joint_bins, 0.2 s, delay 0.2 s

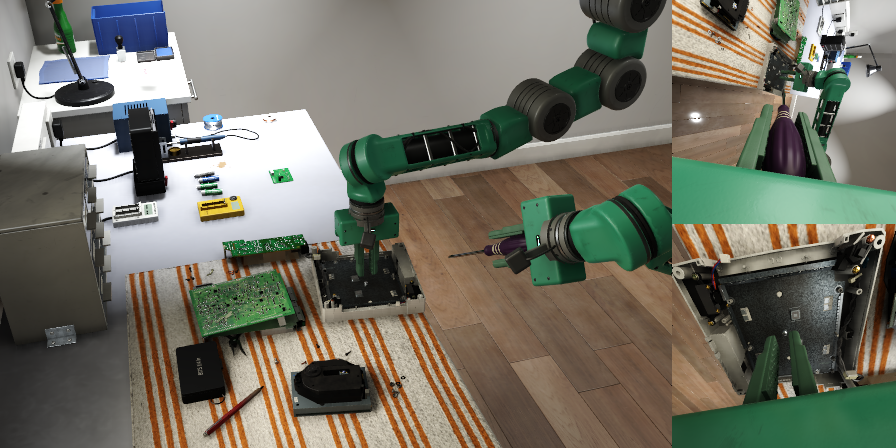R joints -12 0 65 28 37 -114 139, 530 -125 36, 0 0 -100, 100 0 0, 15. L joints 23 -29 70 81 114 -139 -115, 436 203 285, 30 -77 -56, -4 -59 80, 29. Torso joints 262. Camera 870 1030 893, -20 -83 -53, -97 25 -2

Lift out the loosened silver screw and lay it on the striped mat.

128 130 124 127 125 133 125 36 128 128 128 128 128 128 128 1 128
